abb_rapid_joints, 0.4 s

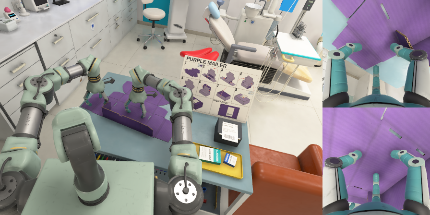R joints 95 8 -104 57 -107 97 42, 613 -57 18, -1 1 -100, -91 41 1, 77, tips 0 -46 147, 40 23 147, -41 23 147. L joints 98 16 -110 52 -102 98 -118, 646 161 40, 0 0 -100, -52 -86 0, 75, tips 0 45 147, 39 -23 147, -39 -23 147. Torso joints 323. Base. Camera -175 -111 809, 72 -7 -69, -1 -100 9
T_ROB_R: MoveAbsJ [94.9,8.4,-104.4,57.2,-107.4,97.5,41.9], vmax, fine, tool0;
T_ROB_R: g_MoveTo 76.8;
T_ROB_R: Set_thumb [0.0,-46.3,146.5];
T_ROB_R: Set_index [40.2,22.9,146.8];
T_ROB_R: Set_middle [-40.6,23.0,147.0];
T_ROB_L: MoveAbsJ [98.3,15.8,-109.7,51.6,-102.5,97.7,-117.9], vmax, fine, tool0;
T_ROB_L: g_MoveTo 74.8;
T_ROB_L: Set_thumb [0.0,45.0,146.5];
T_ROB_L: Set_index [39.3,-23.1,146.8];
T_ROB_L: Set_middle [-39.3,-23.1,146.7];
Set_torso [323.3];
Set_base [0.0,0.0,0.0];

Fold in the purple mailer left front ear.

T_ROB_R: MoveAbsJ [93.2,8.8,-104.6,58.4,-108.6,95.2,44.0], vmax, fine, tool0;
T_ROB_R: g_MoveTo 88.9;
T_ROB_R: Set_thumb [0.0,-46.1,146.8];
T_ROB_R: Set_index [47.2,27.9,148.8];
T_ROB_R: Set_middle [-48.6,26.0,148.6];
T_ROB_L: MoveAbsJ [97.8,16.7,-106.8,57.2,-105.9,98.7,-98.8], vmax, fine, tool0;
T_ROB_L: g_MoveTo 76.1;
T_ROB_L: Set_thumb [0.0,46.5,146.5];
T_ROB_L: Set_index [39.6,-23.4,146.8];
T_ROB_L: Set_middle [-39.6,-23.4,146.8];
Set_base [0.0,-0.1,0.0];
